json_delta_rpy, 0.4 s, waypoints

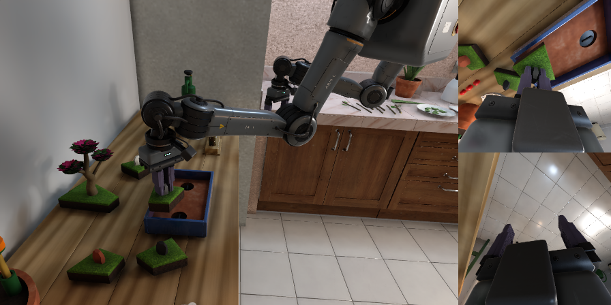R 389 51 966, 0 0 -100, 0 -100 0, 94. L 232 679 964, 0 0 -100, 4 -100 0, 17. Base. Camera -296 966 1397, 63 -61 -48, -67 -74 6

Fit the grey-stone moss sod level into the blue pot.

{"right": {"position": {"x": 0.3, "y": 0.1, "z": 0.3}}, "left": {"position": {"x": 0.3, "y": -0.2, "z": -3.5}, "grip": 0.13}, "base": {"forward": 0.1, "left": 0.0, "turn_left": 0.0}}
